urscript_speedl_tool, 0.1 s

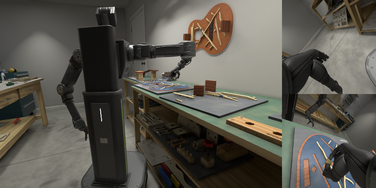R 286 154 1230, 0 100 0, -92 0 39, 5, tips 14 26 90, 15 50 91, 5 38 54, -8 35 48, -18 34 44. L -490 599 1117, -4 100 7, 6 7 -100, 81, tips 13 10 103, 18 -89 104, 3 -90 105, -11 -90 102, -24 -88 86. Base. Camera 1035, -1 22 98, 100 5 0

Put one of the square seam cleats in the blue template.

speedl(in_tool([0.008, -0.009, 0.149, 0.00, 0.00, 0.00]), a=5) # right
rq_move(255) # right
set_thumb([0.000, 0.000, 0.000]) # right
set_index([0.000, 0.000, 0.000]) # right
set_middle([0.000, 0.000, 0.000]) # right
set_ring([0.000, 0.000, 0.000]) # right
set_little([0.000, 0.000, 0.000]) # right
speedl(in_tool([0.000, 0.000, 0.000, 0.00, 0.00, 0.00]), a=5) # left
rq_move(0) # left
set_thumb([0.000, 0.000, 0.000]) # left
set_index([0.000, 0.000, 0.000]) # left
set_middle([0.000, 0.000, 0.000]) # left
set_ring([0.000, 0.000, 0.000]) # left
set_little([0.000, 0.000, 0.000]) # left
set_base([0.000, 0.000, 0.00])
